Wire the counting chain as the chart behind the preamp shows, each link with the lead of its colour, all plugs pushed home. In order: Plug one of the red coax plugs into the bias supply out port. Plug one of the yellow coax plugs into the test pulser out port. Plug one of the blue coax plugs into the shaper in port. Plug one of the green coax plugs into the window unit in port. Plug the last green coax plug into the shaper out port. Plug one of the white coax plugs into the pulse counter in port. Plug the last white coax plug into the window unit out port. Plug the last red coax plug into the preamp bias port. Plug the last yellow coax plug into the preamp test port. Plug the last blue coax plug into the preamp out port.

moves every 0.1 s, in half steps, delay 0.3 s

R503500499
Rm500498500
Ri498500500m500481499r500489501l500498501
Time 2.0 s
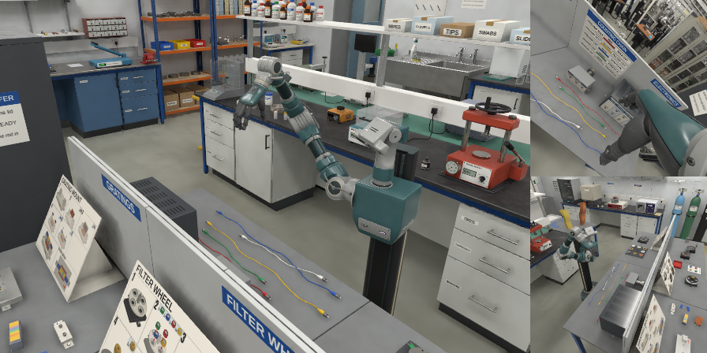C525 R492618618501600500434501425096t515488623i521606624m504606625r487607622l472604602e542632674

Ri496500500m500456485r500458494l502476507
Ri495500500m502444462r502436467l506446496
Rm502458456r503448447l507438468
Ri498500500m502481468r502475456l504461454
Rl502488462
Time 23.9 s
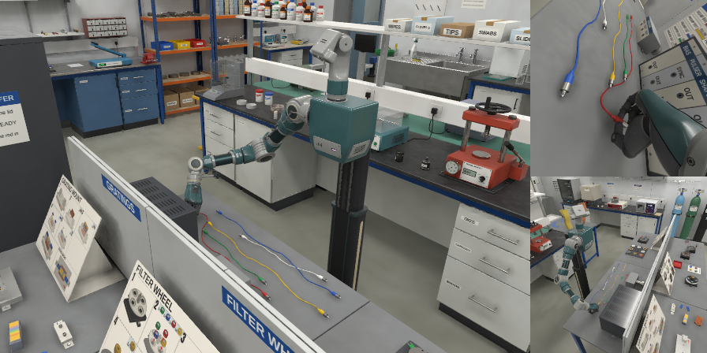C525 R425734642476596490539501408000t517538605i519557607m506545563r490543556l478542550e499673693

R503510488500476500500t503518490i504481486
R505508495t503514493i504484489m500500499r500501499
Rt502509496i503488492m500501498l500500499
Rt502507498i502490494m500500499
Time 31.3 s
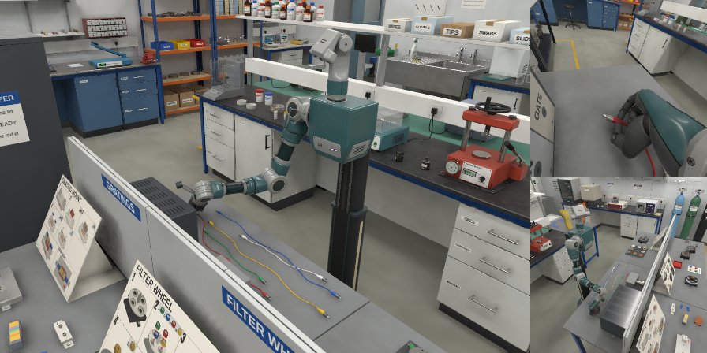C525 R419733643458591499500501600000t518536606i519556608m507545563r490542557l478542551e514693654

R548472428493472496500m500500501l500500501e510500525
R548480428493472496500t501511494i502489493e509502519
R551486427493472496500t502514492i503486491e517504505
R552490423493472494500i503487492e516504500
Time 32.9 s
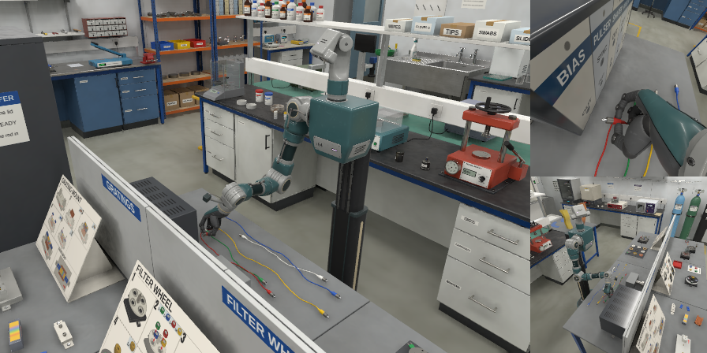C525 R448727590482592465442519579000t516536606i522556607m507545562r490543556l478542551e518694655

hold
hold
R501498502
Rt504512493
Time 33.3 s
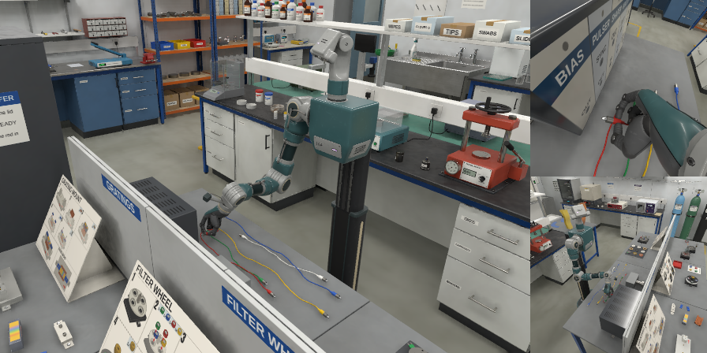C525 R449726590482592464442519579000t517535606i523555608m507545562r490543556l478542551e518694655

hold
R502500499
hold
R509498505
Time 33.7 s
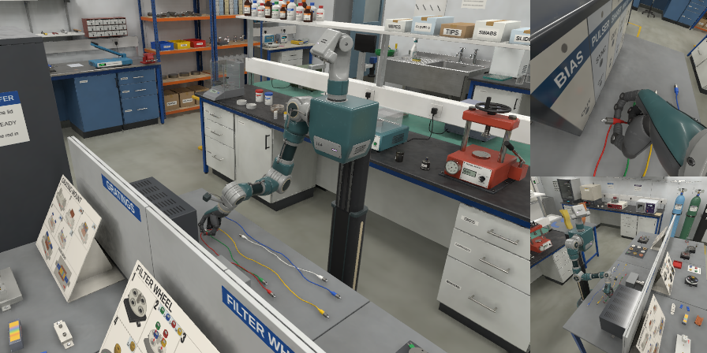C525 R448726591482592464442519579000t517535606i525555607m507545562r490543556l478542551e518694655

R519498513t505512493i496490493
R527500522501500502500
R533502525502502507500
R542512530507506514500i501492496
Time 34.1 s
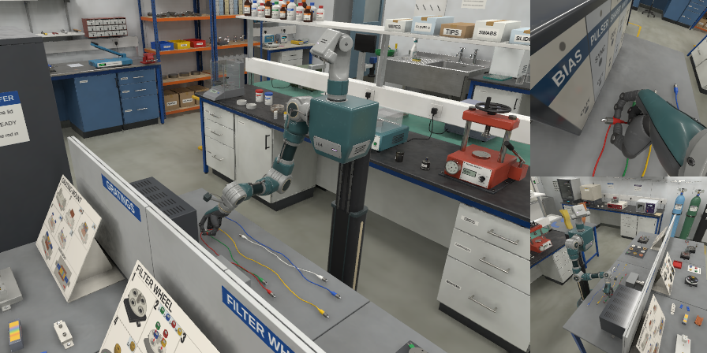C525 R449726591482592464442519579000t517535606i525555607m507545562r490543556l478542551e519694655

R550520536514510526500e543502539
R547526533515508529500
R530530520509504519500i502490494
R512532508504502507500
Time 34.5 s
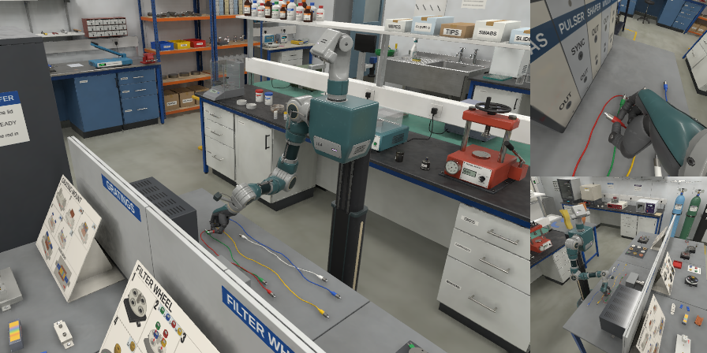C525 R455728596476591467443514581000t521535606i519556607m507545562r490543556l478542551e525695661

R504530501501502502500t501511494
R502522499
R502510499
hold
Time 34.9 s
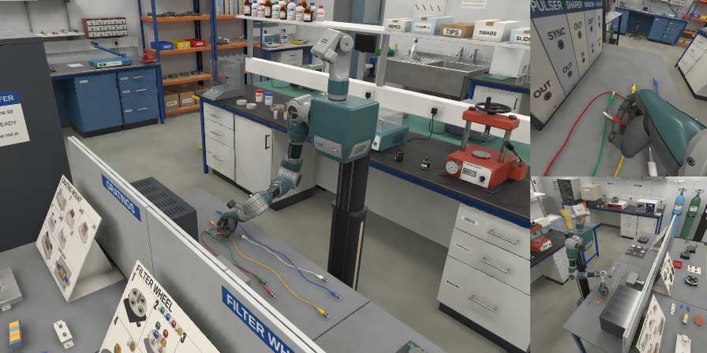C525 R461735602462589475445500583000t521536606i521556608m507545562r490543556l478542551e531695666

hold
Rt501508496i500491495
Rt500503499i500497499
R502498501t500499500i500501500
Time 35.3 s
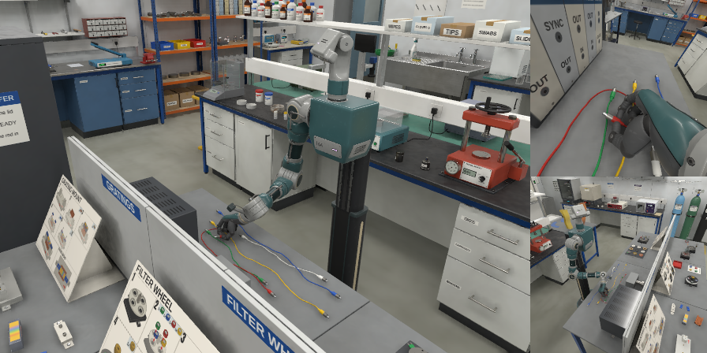C525 R461737601462589475445500584000t521536606i521556608m507545562r490543556l478542551e532695666

Rt500499500
Rt500498500i500502500
Rt500497501i500502500
Rt500494500i500507500m500499502r500499501l500499501
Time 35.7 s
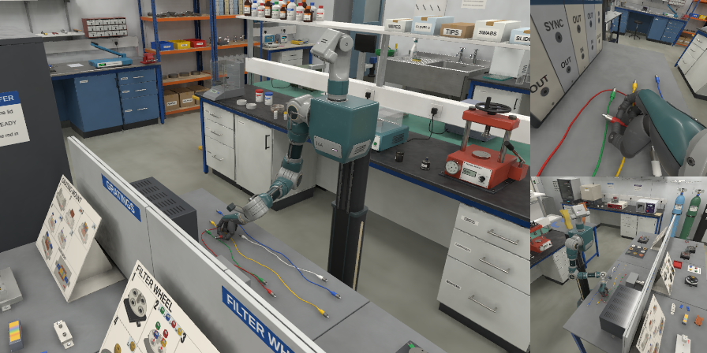C525 R461737602462589475445500584002t521535606i521557609m507545562r490543556l478542551e532695666

Rt498493501i498508499m500499505r500499502l501498505
Rt497495500i498506499m500499506r500498506l501499503
Rt497499500m500500506r500499504l501498505
Ri498500500m500500506r500497504l500500503
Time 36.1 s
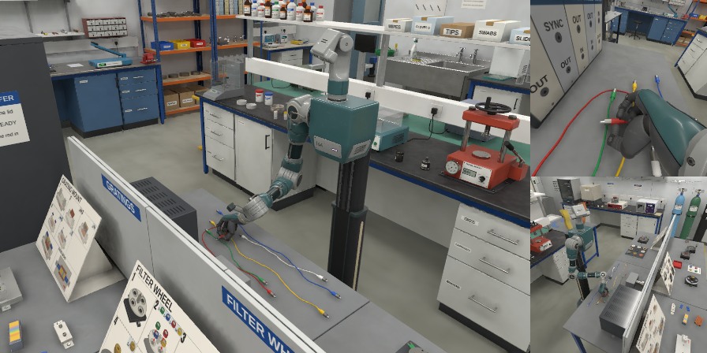C525 R461737602462589475445500584008t521530606i521562609m507545563r490542556l478542551e532695666

Rt499502500m500499505r500498504l500500503
R504496499m500499504l500500502
R504490499
R504482501r500501501
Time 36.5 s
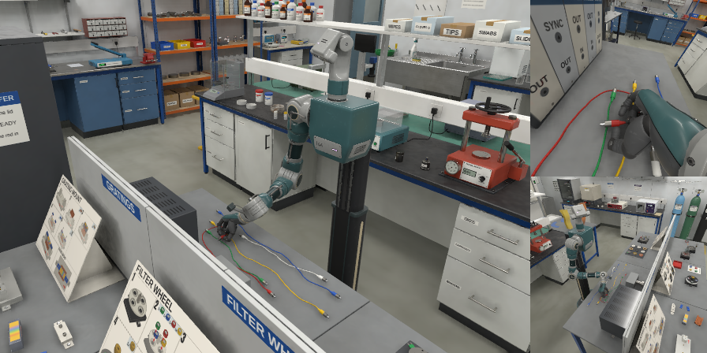C525 R461737602462589475445500584013t518527606i518566608m507544570r490541561l478540556e532695666

R506466502501496498500r500501501l501500501
R512456501501492498500r500501501e491496516
R522466502503486497500r500501501
R526482503503480495500l500499501
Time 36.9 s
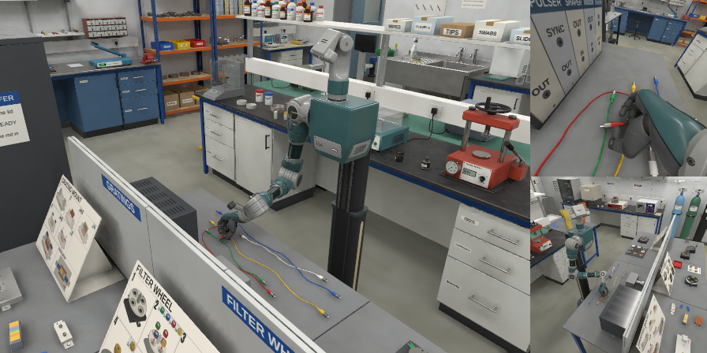C525 R461734602462589475445500583011t518529607i517566608m507543574r490539564l478540558e532695666

R520492501503486497500r500500501
R508498500
hold
hold
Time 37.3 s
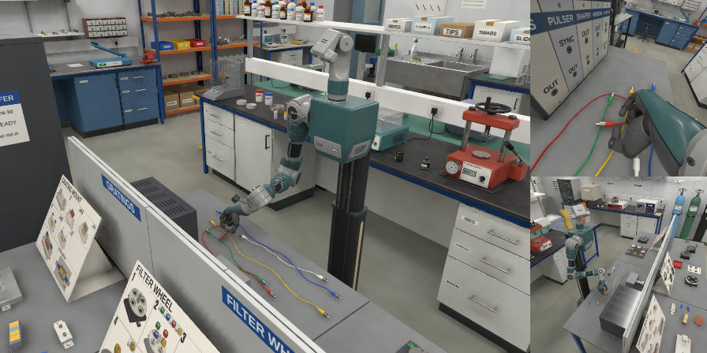C525 R465728602467591473437500578011t518529607i517566608m507543574r490540565l479540559e531694670

R497504497499486502500
R489510495499472502500
R483516495499460502500
R481518495500456500500e460472557
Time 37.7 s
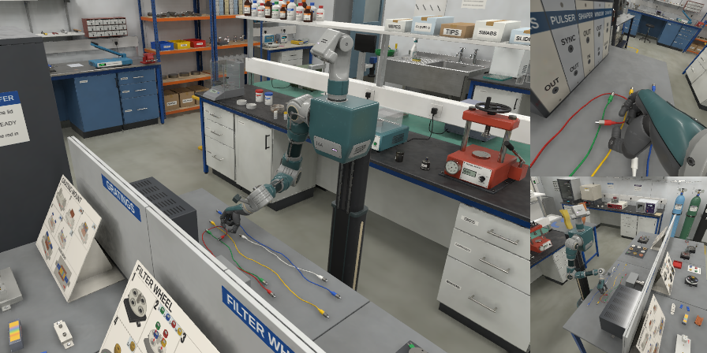C525 R466728602468591472435500576011t518529607i517566608m507543574r490540566l479539560e531694671

R485522494500464500500e463474546
R489524495500476500500
R497526497499488502500
R502526499t500503500i500497500
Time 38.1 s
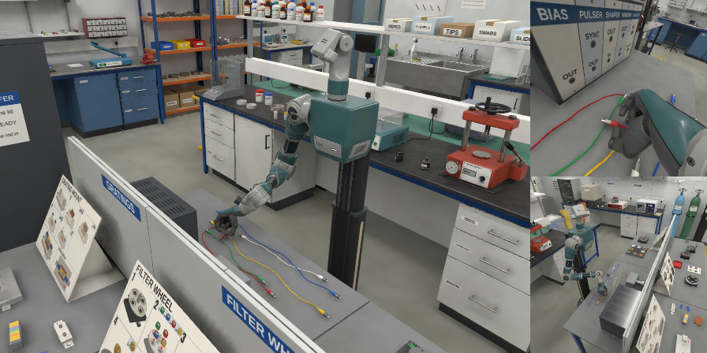C525 R462732601477591465416500554011t518529607i517566608m507543574r490540566l479539560e526690681

R504516499t500505500i501495500
Ri501495500
Ri501495500
Ri500495500
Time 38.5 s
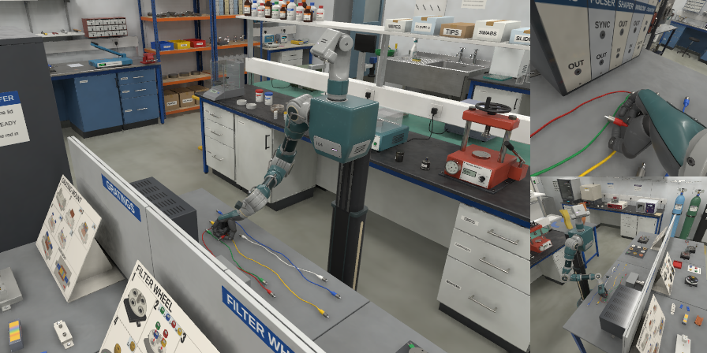C525 R461737600479590462412499548009t518530606i517565608m507543574r490540566l479539560e523688684

Rt499501500i500495500
Rt499502500i500495500
Rt500503498i501495497r500500499l500500499
Rt501514492i503486491m500500497r500500497l500500498
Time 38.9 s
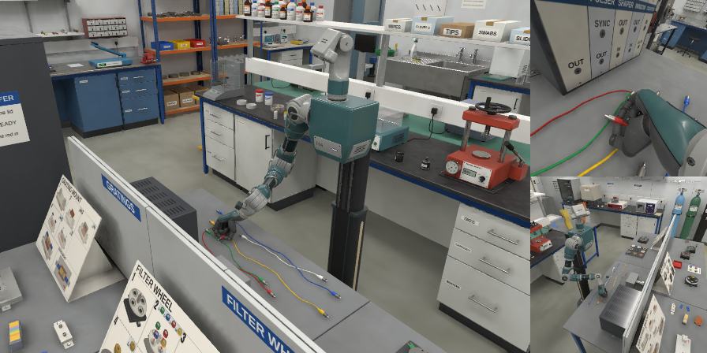C525 R461737600479590462412500548003t518533606i518559608m507543574r490540566l479539560e524688684

Rt503522486i505479485l501500497
Rt502519489i504482488m500500497r500500497
Rt502514493i503486492m500500497r500500497l501501497
Rt501510496i502490495m500500497r500500497
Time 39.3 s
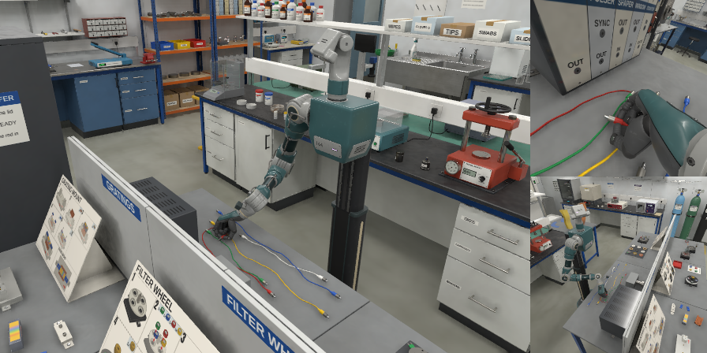C525 R461738600479590462412500548000t518535605i519556607m507543573r490540564l478539558e524688684

Rt501511495i502489494m500500497r500500497l501500498
Rm500500497r500500497l500500498
hold
Rm500500497r500501497l500500498
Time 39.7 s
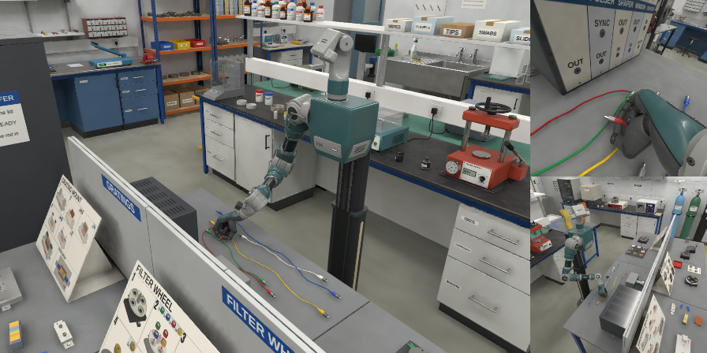C525 R461738600479590462412499548000t518535606i519556608m507543569r490540561l479540555e524688684

hold
Rm500500497l500501498
hold
Rm500501498r499501499
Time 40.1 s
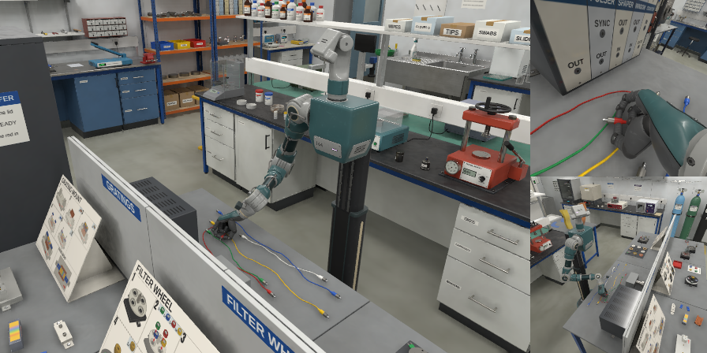C525 R461737600479590462412499548000t517535606i523555608m507543566r491540558l479540553e524688684

R502488501
R500474500501502498500
R495468495499508496500m500501500r500502499l500501499
R490470489498514493500
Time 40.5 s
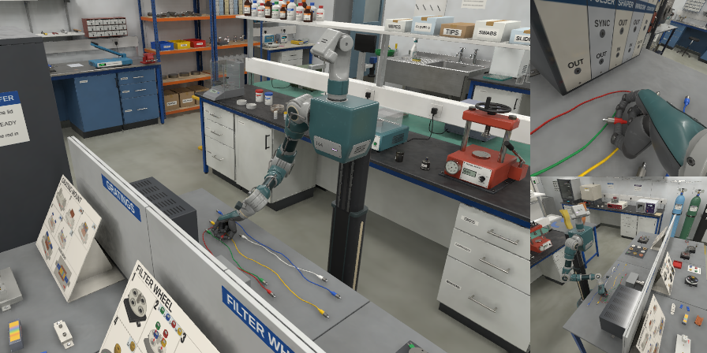C525 R461737600479590463412500548000t517536606i523555608m507544563r490541556l479541551e524688684

R480474482497528489500
R471478478495540482500e486524422
R468478473491546479500t502512494i498488493e481522410
R467478470491544481500e481514410
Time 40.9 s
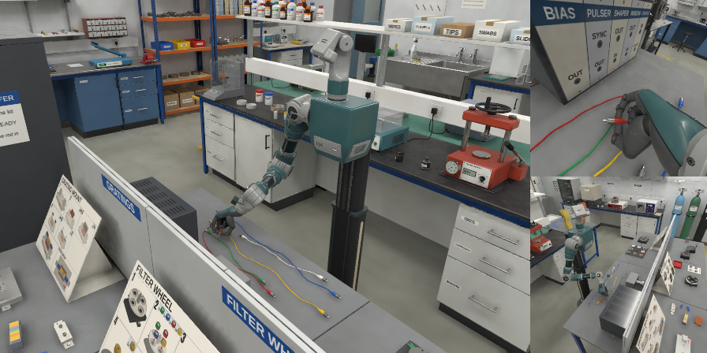C525 R459731599480591463416504555000t516536606i523555608m507545563r490543556l478542551e523689681

R469486471493530488500e478506428
R472492474497514495500t503511495
R483496485
hold
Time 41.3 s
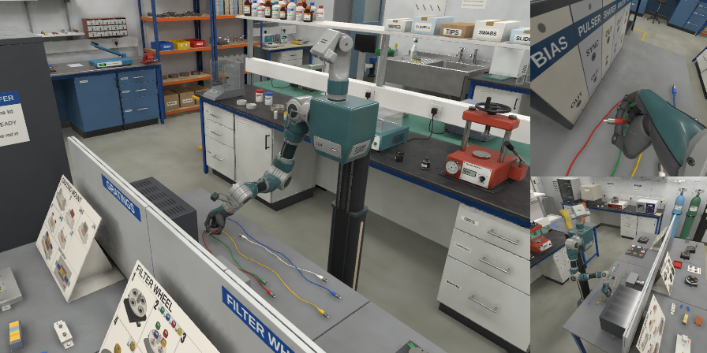C525 R453727594481591464436517575000t516536606i521556608m507545563r490543555l478542550e520694663

hold
hold
hold
R514500510
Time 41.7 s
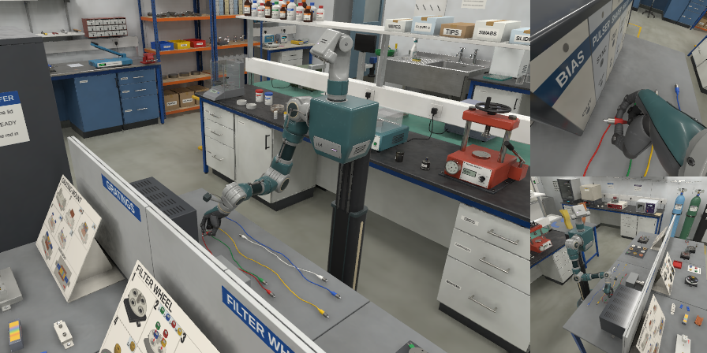C525 R448726590481591464442519579000t516536606i521556608m507545563r490543555l478542550e517694656

R526500519
R534502526503504505500
R536506526505510512500
R544516530511518520500
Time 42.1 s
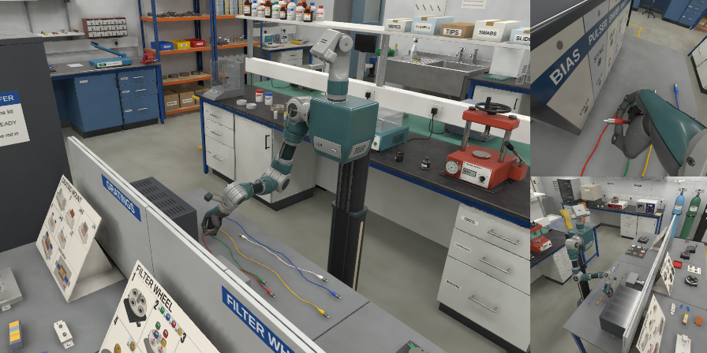C525 R450727592481591464442519579000t516536606i521556608m507545563r490543555l478542550e517694657

R549522532516524525500e541506511
R539526523513518520500t503513494i500487492
R522530512509510513500t503512494
R507532504i500488493
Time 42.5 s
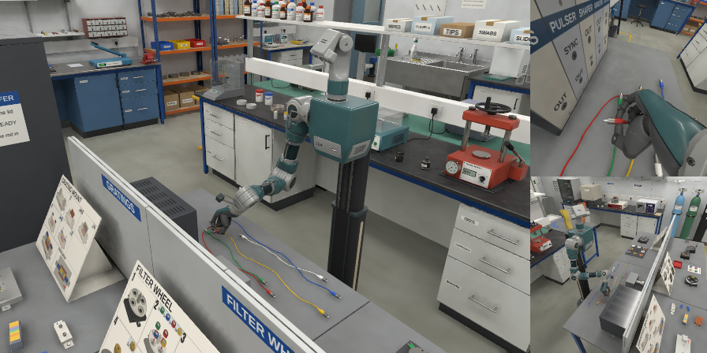C525 R456728597471591470446511584000t516536606i521556608m507545563r490543555l478542550e525695662

R504530501502502501500
R502518501
hold
hold
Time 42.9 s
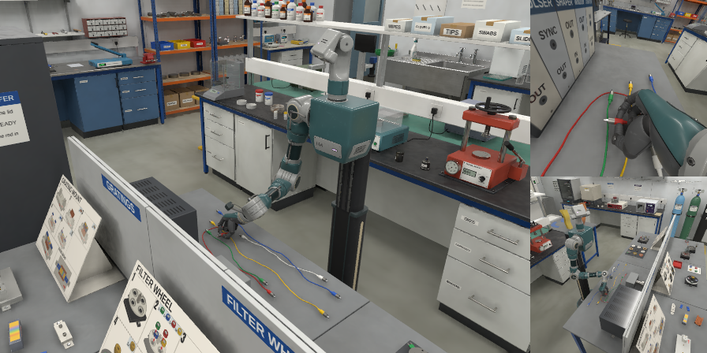C525 R461735601459589479454500589000t516536606i520556608m507545563r490543555l478542550e530696662

hold
hold
hold
Rt503511495r500500501l500500501
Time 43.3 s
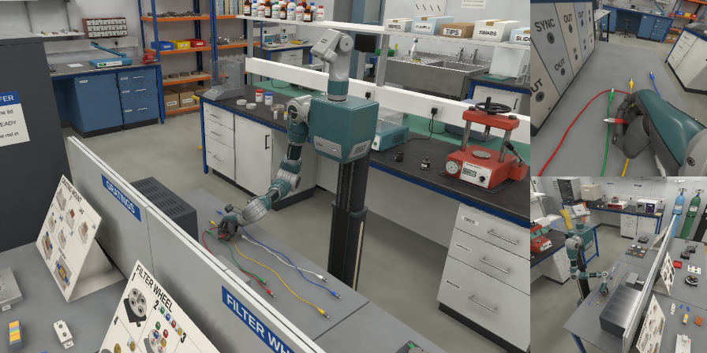C525 R461737601460589479454500589000t516536606i521556608m507545563r490543555l478542550e530696662

R504496499t503505498i500494496m500499504r500500503
Rt502497501i498504498m500499508r500497508l501498505
R502494499t502493501i498509499m499501508r500498505l501498508
R502484501t501492502i498510500m500500506l501498507
R504472501500498500500t500494500i497508500m500499505r500500502
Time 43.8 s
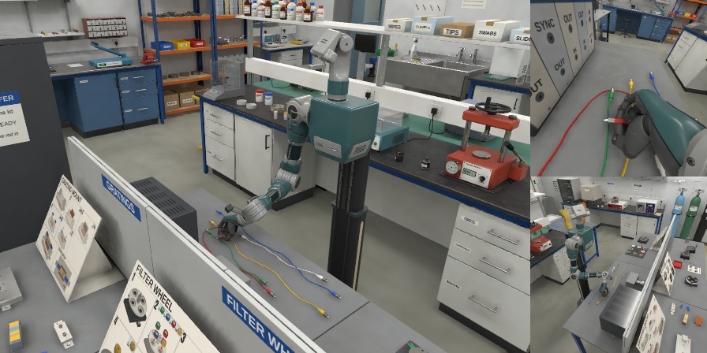C525 R461737601460589479454500589000t516535606i521556608m507545563r490543557l478542551e530696662

R512464503501486498500t500498499i499503500
R519464505501476496500i499500500r500500502l500500501e490490543
R523474506503472497500r500500502
R522486504502474499500t500501500r500500502
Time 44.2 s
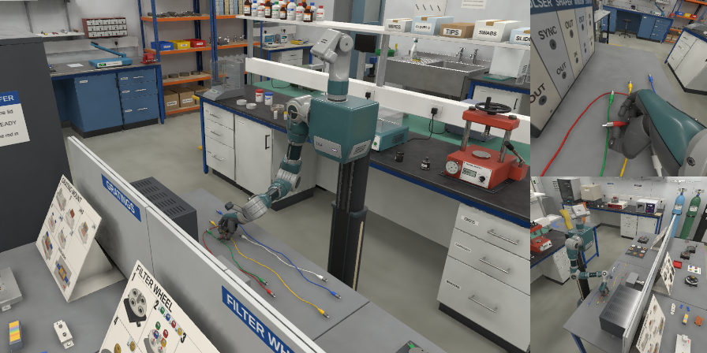C525 R461733601460589479453500588012t518528607i518566608m506544573r490541562l479539559e530696662

R515494500502482499500
R506498500
hold
hold
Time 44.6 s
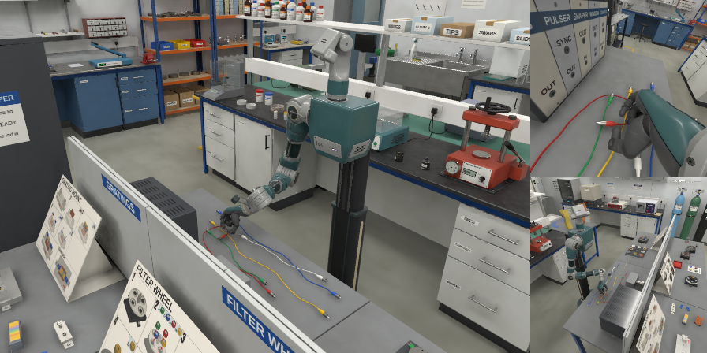C525 R465728602466590474440500580012t518528606i517566608m506543574r490541565l479539560e529694671

R494506498500490500500
R486512498498478499500
R482516497498470499500
R483518495499468502500
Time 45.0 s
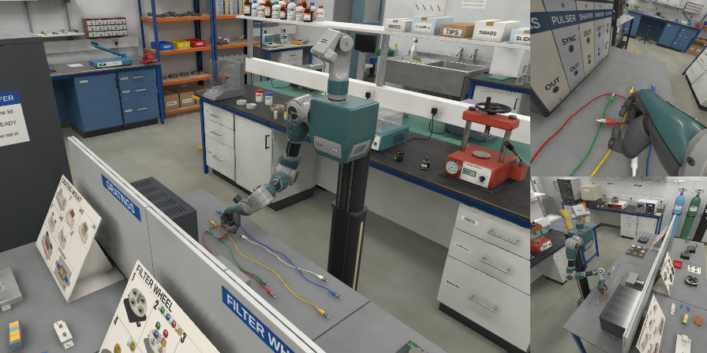C525 R466728602468591473435500576011t518528606i517566608m506543574r490541565l479539560e529693672

R486522496499476502500e477484533
R494526498500486500500
R498526499
R502522499
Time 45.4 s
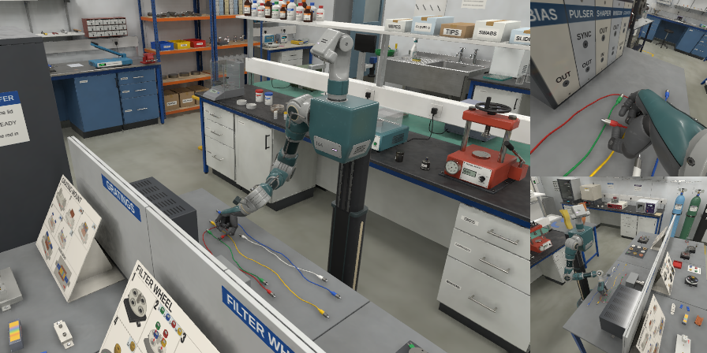C525 R463731601473591468424500565011t518528606i517566608m506543574r490541565l479539560e525691679

R504514499
hold
hold
Rt499502500i500497500
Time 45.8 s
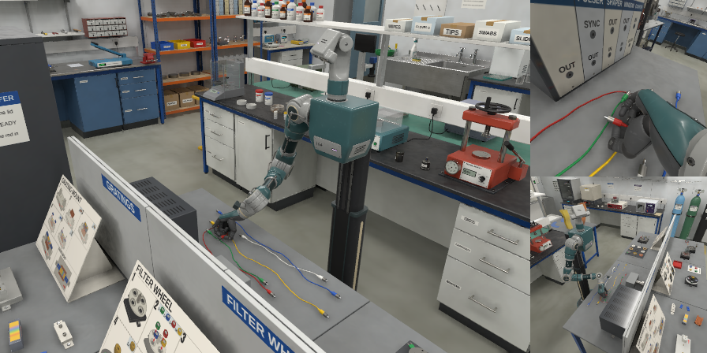C525 R461737601476591465418500557011t518528606i517566608m506543574r490541565l479539560e523690681

Rt500504500i501495500
hold
Ri501495500
Rt499502500i500495500
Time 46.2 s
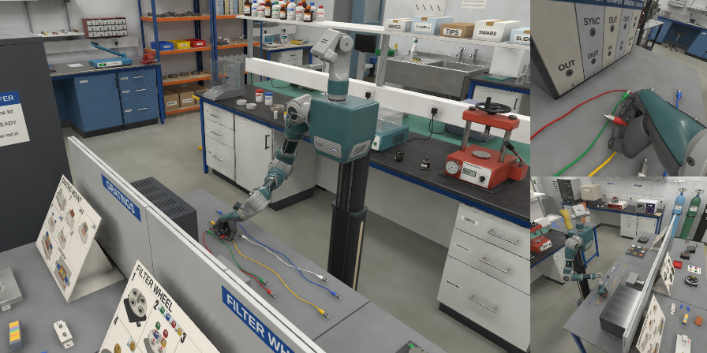C525 R462737601476591465418500557011t518529606i517566608m506543574r490541565l479539560e523690681

Ri500495500
Rt499502500i500495500
Rt500499500i500499500
Rt501508496i502492495m500500498r500500499l500500499
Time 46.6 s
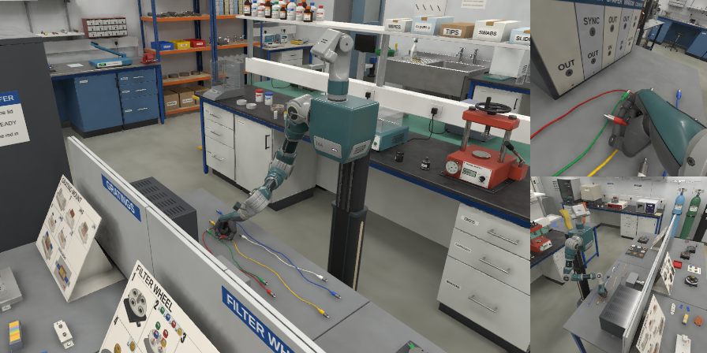C525 R462738601476591465418500557003t518533606i518559608m506543574r490541565l479539560e524690681

Rt502517490i504485489m500500497r500500497l501500497
Rt503523486i505480485m500500497
Rt502519490i504482489m500500497r500500497
Rt501514493i503486492m500500497r500500497l501500497
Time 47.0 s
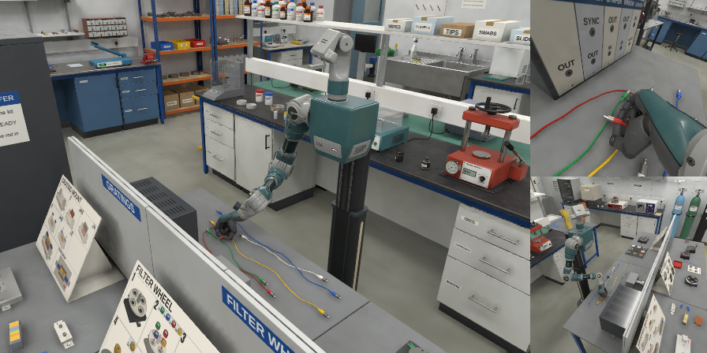C525 R462738601476591465418500557002t518533606i519557607m507543574r490541565l479539560e523690681

Rt501510496i502490495m500500497
Rm500500497r500500497
Rm500500497r500500497l500500498
hold
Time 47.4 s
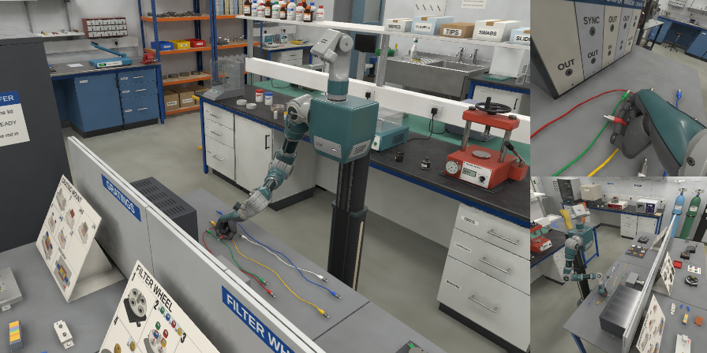C525 R462738601476591465418500557000t518536605i519556607m507543570r490541562l479539556e524690681

Rm500500497r499501498l500500498
hold
hold
R501488498t501511495i502489494m500501498r500501499l500501499
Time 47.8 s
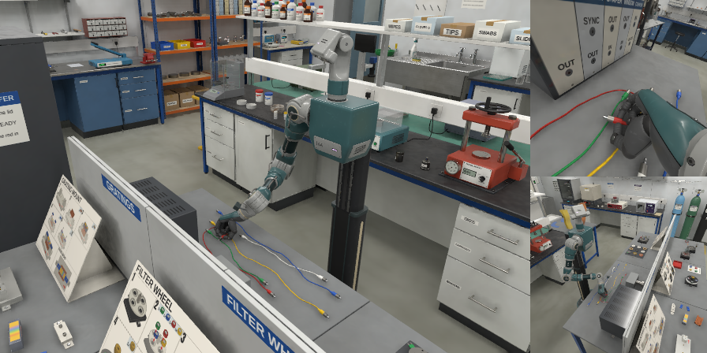C525 R462738601476591465418500557000t518535605i519556607m507543566r491540558l479539553e524690681

R501476498
R497470495499504498500
R490470491498510493500m500501499r500501499l500501499
R478472482495522488500e483512456
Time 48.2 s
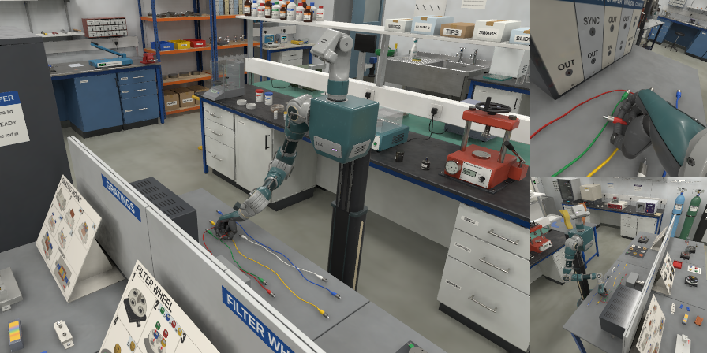C525 R462737601476591465418500557000t518535605i519556607m507543564r490541557l479540552e523690681

R468476473492532483500
R463476469491536481500
R461478467489534480500
R467484470493522488500
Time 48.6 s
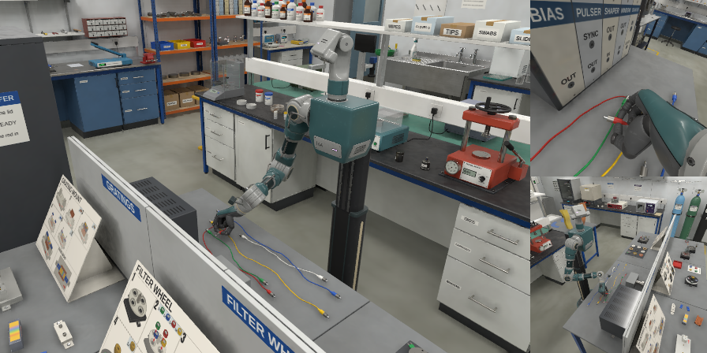C525 R459731599477591465423505564000t517535605i519556608m507545562r490542556l478541551e521691676

R473492476497510495500
R485496488
R497498495500500500500
hold
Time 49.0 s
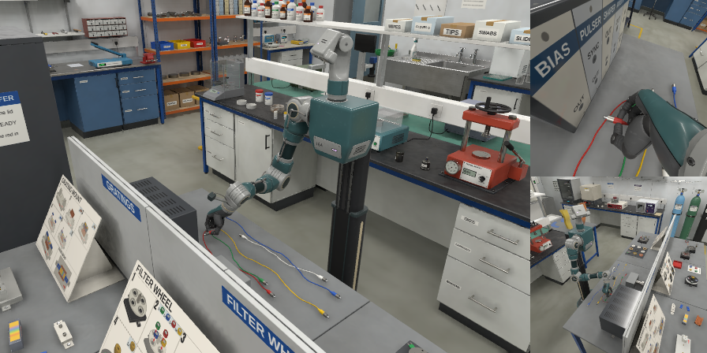C525 R450727592481591464441519578000t517535605i519556608m507545562r490542556l478541551e517694660

hold
hold
hold
R501498498
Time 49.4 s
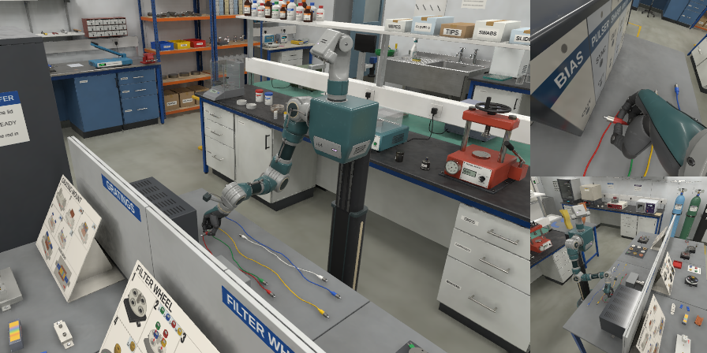C525 R448726590481591464442519579000t517535605i519556608m507545562r490542556l478541551e516694657

R492500492500502500500
R482502483
R479502480500504500500e477494477
R480502482e479492480
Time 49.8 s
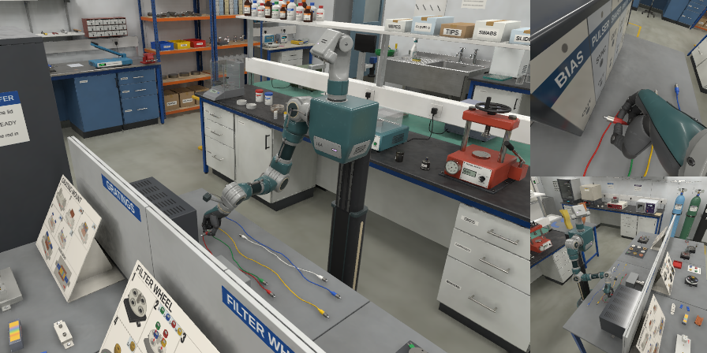C525 R448726590481591464442519579000t517535605i519556608m507545562r490542556l478541551e516694657

R488500491
hold
hold
hold
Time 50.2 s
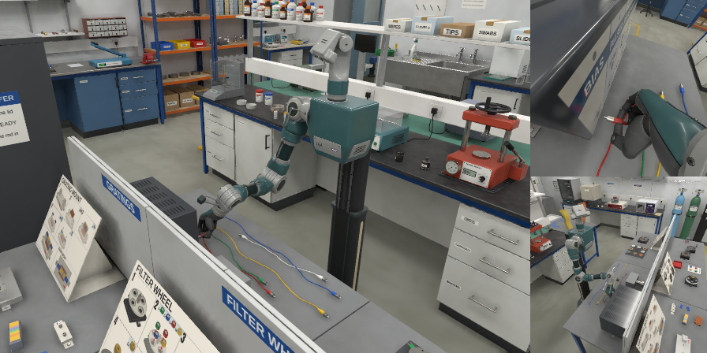C525 R444727587481591465444519580000t517535605i519556608m507545562r490542556l478541551e512692652

hold
hold
hold
R501498498
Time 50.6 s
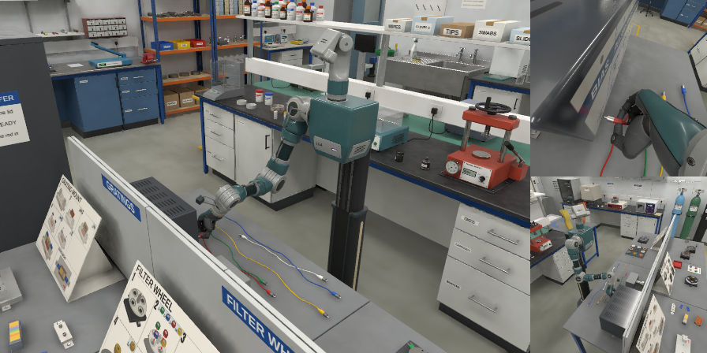C525 R443727586481591464444519580000t517535605i519556608m507545562r490542556l478541551e512692652

R499498498
R497498495
R496500493
R496498493500504500500
